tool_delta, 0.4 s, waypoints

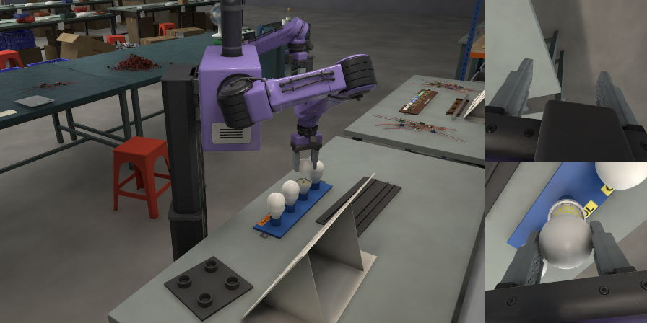R 211 632 1273, 0 100 0, -96 0 -26, 55. L 217 443 1713, 0 100 0, -51 0 86, 76. Base. Camera 770, 0 43 90, 100 1 0

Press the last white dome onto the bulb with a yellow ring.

R501501540500500500490 L500500500 B500500500
